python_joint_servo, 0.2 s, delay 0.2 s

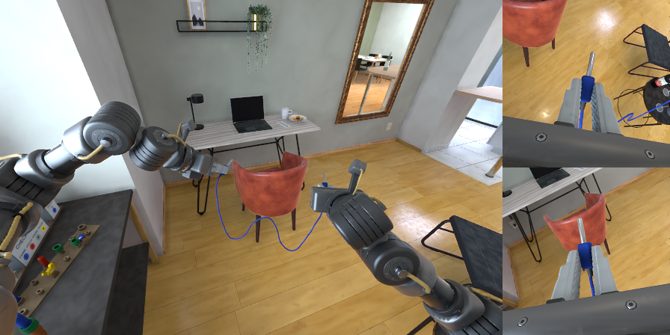R joints 51 18 -57 126 14 -98 -138, 589 -77 485, 90 12 -43, 14 -99 0, 15. L joints 79 52 -55 122 -72 -20 -49, 588 220 502, 65 -43 -62, -41 -89 19, 14. Torso joints 890. Base. Camera 136 21 844, 80 19 -57, 24 -97 0
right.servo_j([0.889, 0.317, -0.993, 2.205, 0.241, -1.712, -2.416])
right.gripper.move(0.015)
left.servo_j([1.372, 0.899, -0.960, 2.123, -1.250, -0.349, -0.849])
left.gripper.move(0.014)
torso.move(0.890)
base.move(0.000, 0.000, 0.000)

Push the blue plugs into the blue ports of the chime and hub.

right.servo_j([0.873, 0.315, -0.975, 2.192, 0.257, -1.694, -2.448])
right.gripper.move(0.000)
left.servo_j([1.370, 0.885, -0.965, 2.100, -1.248, -0.353, -0.863])
left.gripper.move(0.000)
base.move(0.031, -0.001, -0.061)
